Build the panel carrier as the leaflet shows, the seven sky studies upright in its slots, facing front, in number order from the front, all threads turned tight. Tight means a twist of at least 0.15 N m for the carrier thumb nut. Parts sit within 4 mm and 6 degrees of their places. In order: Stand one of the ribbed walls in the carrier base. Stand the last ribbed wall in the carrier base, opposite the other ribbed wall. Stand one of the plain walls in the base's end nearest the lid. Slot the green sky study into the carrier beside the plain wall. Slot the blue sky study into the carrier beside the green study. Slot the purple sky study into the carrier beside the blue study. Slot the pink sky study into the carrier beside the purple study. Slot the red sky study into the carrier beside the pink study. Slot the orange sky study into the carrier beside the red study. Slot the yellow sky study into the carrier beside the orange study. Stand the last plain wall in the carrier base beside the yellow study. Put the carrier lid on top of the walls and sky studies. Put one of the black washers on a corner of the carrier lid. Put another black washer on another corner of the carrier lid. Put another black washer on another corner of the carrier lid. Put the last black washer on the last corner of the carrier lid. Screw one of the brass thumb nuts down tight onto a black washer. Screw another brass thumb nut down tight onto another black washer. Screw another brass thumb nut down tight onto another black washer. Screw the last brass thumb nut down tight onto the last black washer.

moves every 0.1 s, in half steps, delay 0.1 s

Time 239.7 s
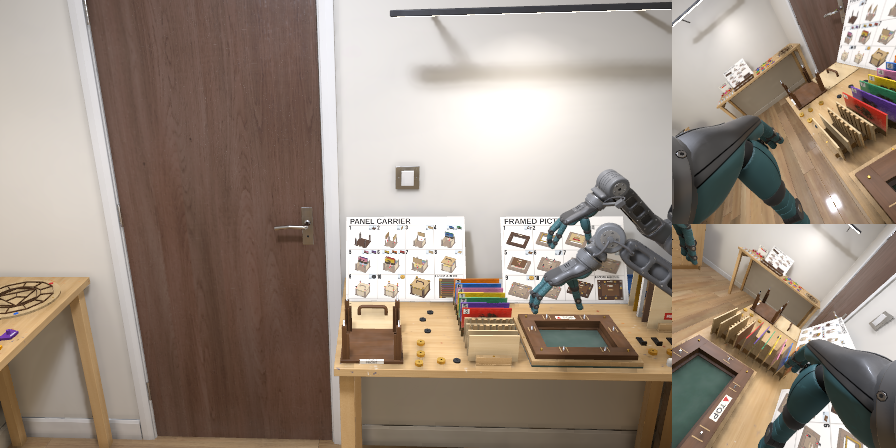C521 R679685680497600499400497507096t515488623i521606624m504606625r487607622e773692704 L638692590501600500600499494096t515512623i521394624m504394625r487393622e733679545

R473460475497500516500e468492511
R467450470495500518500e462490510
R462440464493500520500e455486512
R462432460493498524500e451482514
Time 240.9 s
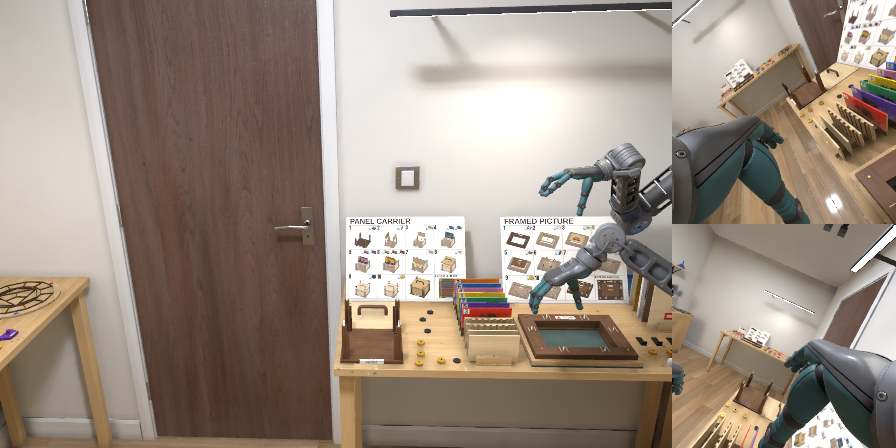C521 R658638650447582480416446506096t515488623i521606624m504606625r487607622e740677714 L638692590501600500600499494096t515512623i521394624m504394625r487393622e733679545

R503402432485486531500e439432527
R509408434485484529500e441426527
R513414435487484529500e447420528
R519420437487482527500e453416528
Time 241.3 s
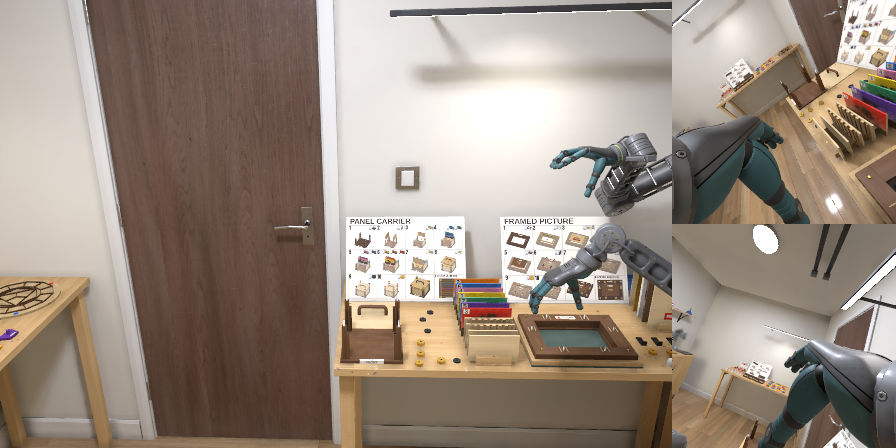C521 R658617634433566466429430504096t515488623i521606624m504606625r487607622e727662719 L638692590501600500600499494096t515512623i521394624m504394625r487393622e733679545

R523426441487480523500e459412528
R524434447489480521500e465410528
R524442453491482518500e473410527
R524448459493482516500e479404527
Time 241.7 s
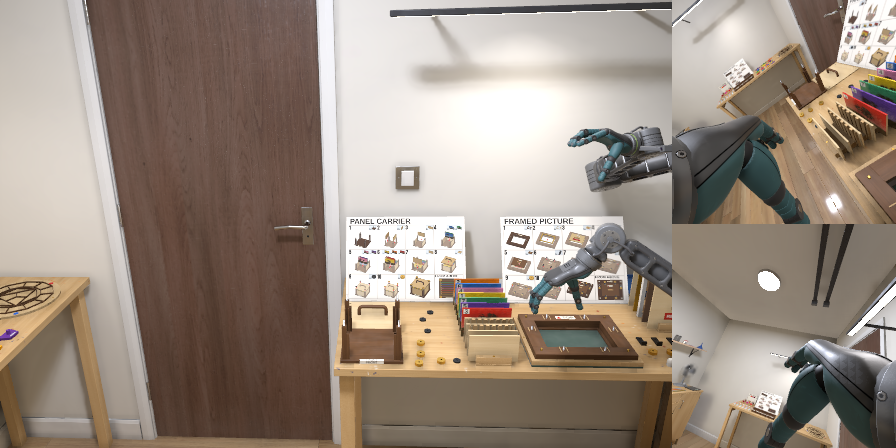C521 R663601622428551452442419501096t515488623i521606624m504606625r487607622e717644725 L638692590501600500600499494096t515512623i521394624m504394625r487393622e733679545

R522454465493482514500e487406529
R521462471493482512500e495410526
R519466477494484510500e501412524
R515468483496486506500e505412522
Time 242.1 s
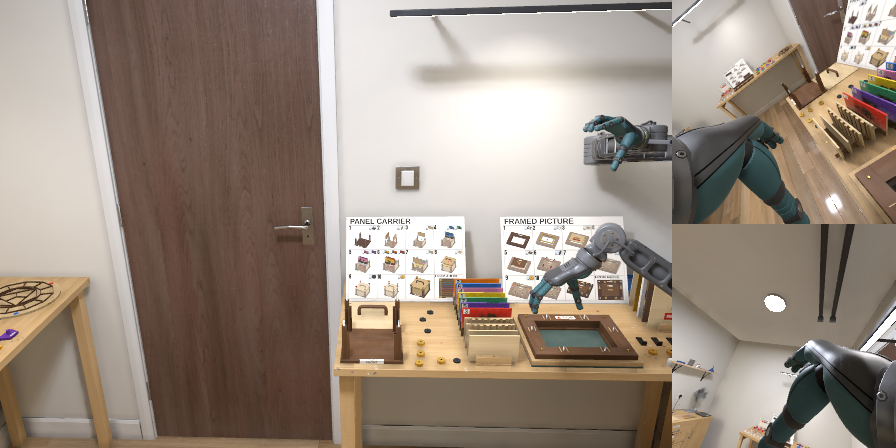C521 R668591614431540441451413499096t515488623i521606624m504606625r487607622e714624730 L638692590501600500600499494096t515512623i521394624m504394625r487393622e733679545

R512470489496486504500e513414525
R510474496496488504500e517424523
R508476500496490502500e521428523
R506478504496490500500e525432519
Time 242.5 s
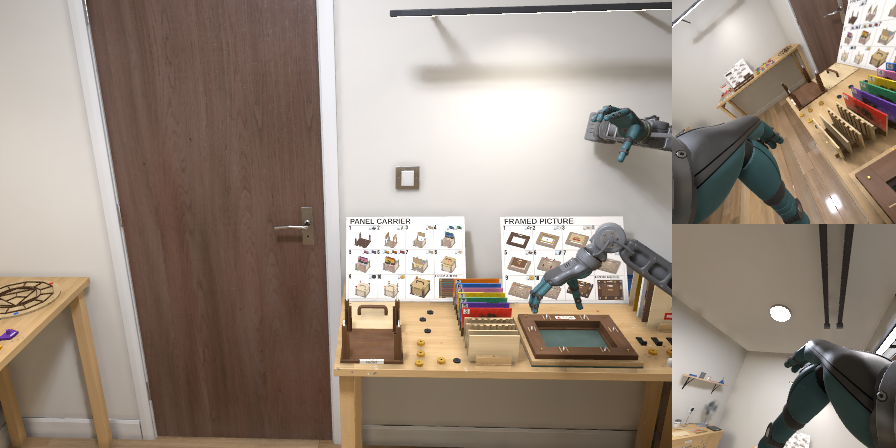C521 R671585611435536433454411496096t515488623i521606624m504606625r487607622e718603735 L638692590501600500600499494096t515512623i521394624m504394625r487393622e733679545

R502478506498492500500e527436519
R500478510498494500500e527444517
R500480510498494500500e527452515
R501480512496496498500e527456513
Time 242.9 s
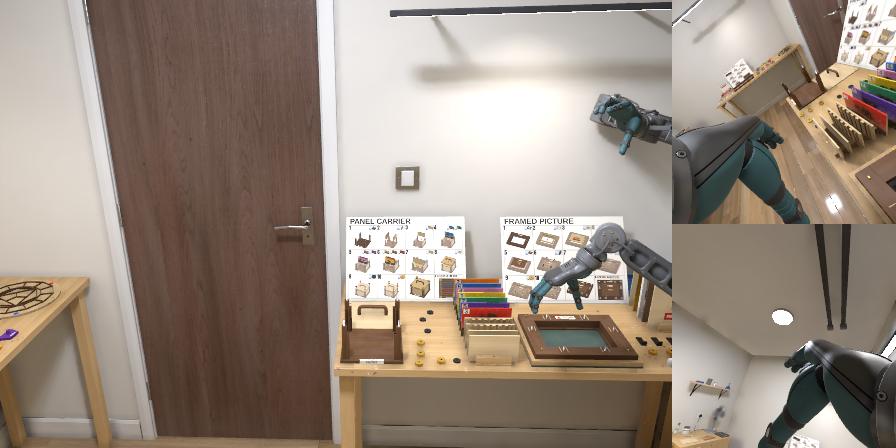C521 R672581613439535429455411496096t515488623i521606624m504606625r487607622e722593738 L638692590501600500600499494096t515512623i521394624m504394625r487393622e733679545

R501482512496496498500e525464511
R499484512e525466513
R499486512498498498500e522472509
R500488510498498498500e518478507
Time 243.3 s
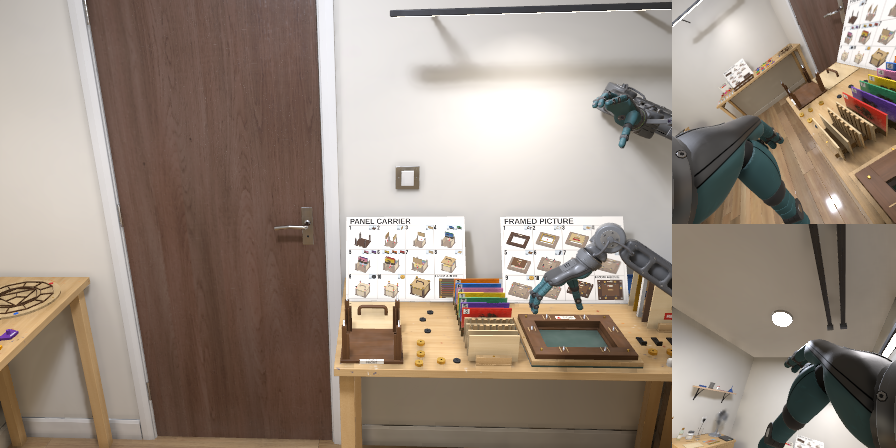C521 R672577615441534427454411496096t515488623i521606624m504606625r487607622e727585741 L638692590501600500600499494096t515512623i521394624m504394625r487393622e733679545

R500490508e514484505
R498492506e510488504
R498496504498500498500e506492502
hold
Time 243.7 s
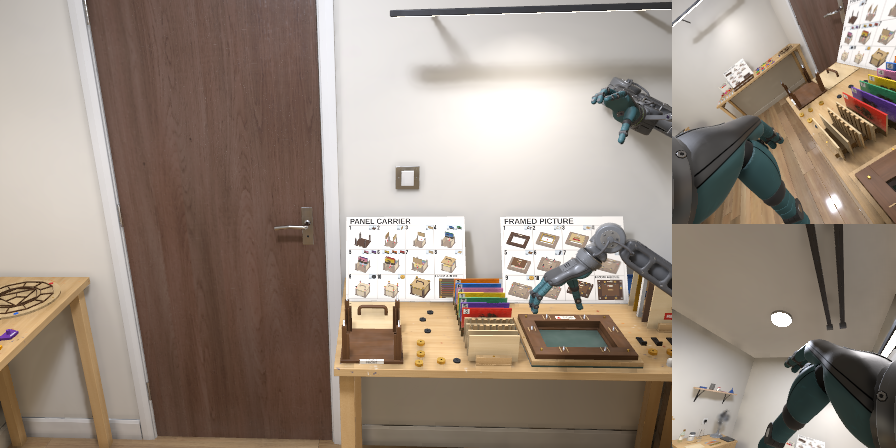C521 R672576616442534426453412497096t515488623i521606624m504606625r487607622e730581742 L638692590501600500600499494096t515512623i521394624m504394625r487393622e733679545

R500498500500500500500
R500500500
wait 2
R490488494
R475468485
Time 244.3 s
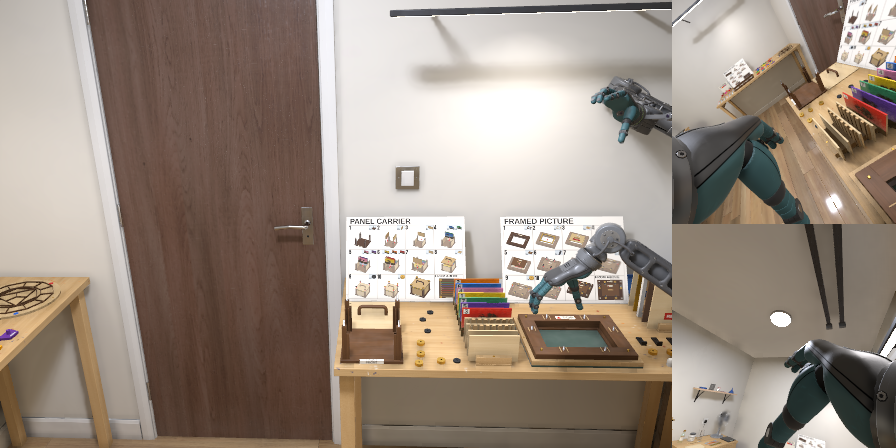C521 R672575617442534426453412497096t515488623i521606624m504606625r487607622e731581742 L638692590501600500600499494096t515512623i521394624m504394625r487393622e733679545

R465454480
R465454480e493472472
R475466485
R488484495
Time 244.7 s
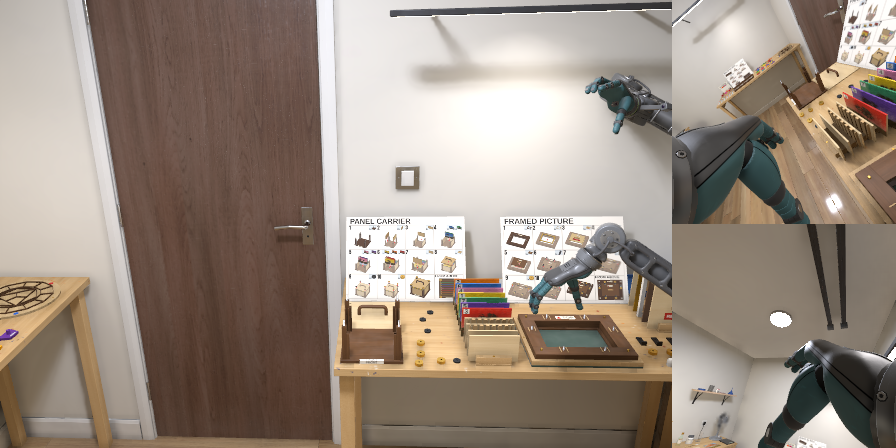C521 R665567613442534426453412497096t515488623i521606624m504606625r487607622e729577737 L638692590501600500600499494096t515512623i521394624m504394625r487393622e733679545

hold
R500500500
hold
Re490518502
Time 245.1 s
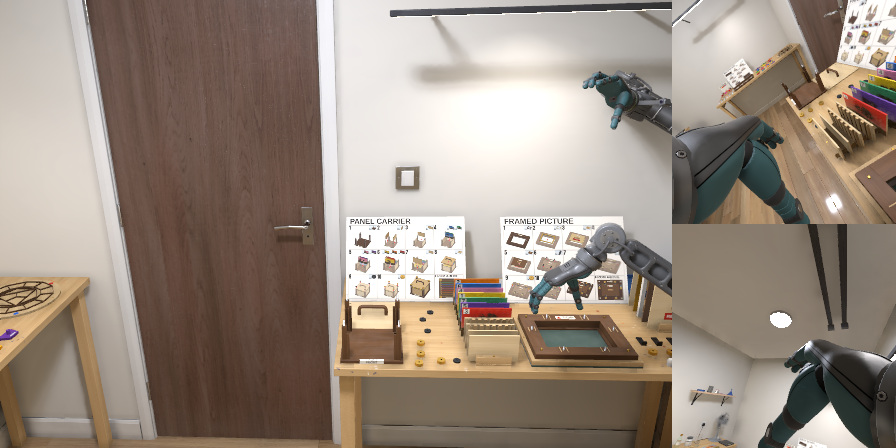C521 R664565612442534426453412497096t515488623i521606624m504606625r487607622e729576736 L638692590501600500600499494096t515512623i521394624m504394625r487393622e733679545

Re478544505
R500502500e468562501
Re468568501
Re468570495
